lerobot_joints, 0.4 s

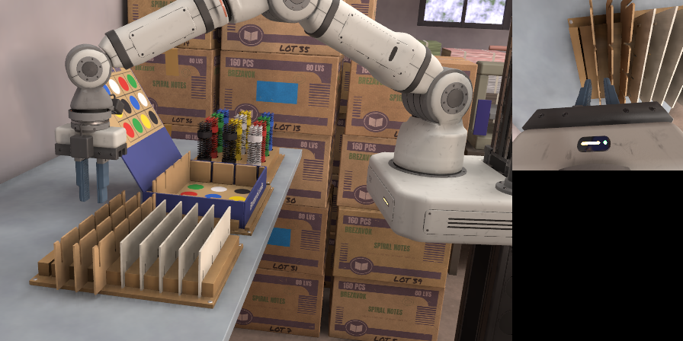R joints -20 57 59 0 63 120, 723 239 117, 0 1 -100, -98 18 0, 22. Torso joints 544. Base. Camera 458 1177 447, -2 -96 -28, -100 1 4
{"j1.pos": -19.7, "j2.pos": 57.2, "j3.pos": 59.3, "j4.pos": 0.4, "j5.pos": 63.5, "j6.pos": 120.1, "grip.pos": 20, "t1.pos": 543.6, "forward.pos": 0.0, "left.pos": 0.0, "turn_left.pos": 0.0}

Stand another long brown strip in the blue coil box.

{"j1.pos": -19.7, "j2.pos": 58.7, "j3.pos": 60.1, "j4.pos": 0.4, "j5.pos": 61.3, "j6.pos": 120.0, "grip.pos": 20, "t1.pos": 543.5, "forward.pos": -0.1, "left.pos": 0.0, "turn_left.pos": 0.0}
